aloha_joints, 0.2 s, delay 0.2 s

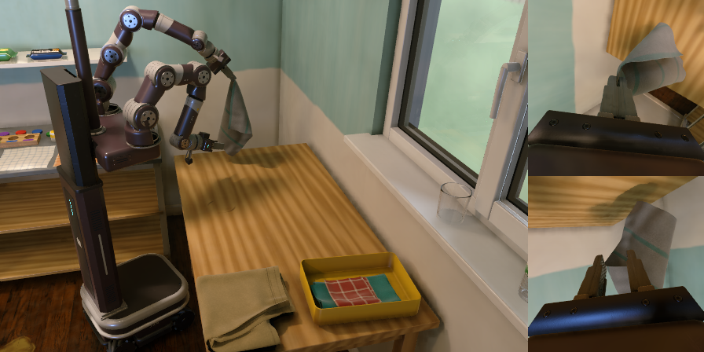R joints -4 37 50 123 -6 -96 -4, 417 -146 180, 90 15 -40, -18 98 -2, 33. L joints -32 25 -4 95 -25 28 122, 554 -68 441, 62 -16 -77, -72 27 -64, 3. Torso joints 749. Base. Camera -584 -1749 1074, 54 69 -49, 79 -61 1
[-0.560, 0.444, -0.071, 1.652, -0.439, 0.485, 2.121, 0.03, -0.063, 0.645, 0.870, 2.138, -0.098, -1.669, -0.078, 0.35, 0.749, 0.000, 0.000, 0.000]

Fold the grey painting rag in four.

[-0.560, 0.444, -0.071, 1.653, -0.440, 0.484, 2.122, 0.05, -0.326, 0.591, 0.818, 2.166, 0.264, -1.591, 0.089, 0.35, 0.749, 0.000, 0.000, 0.000]
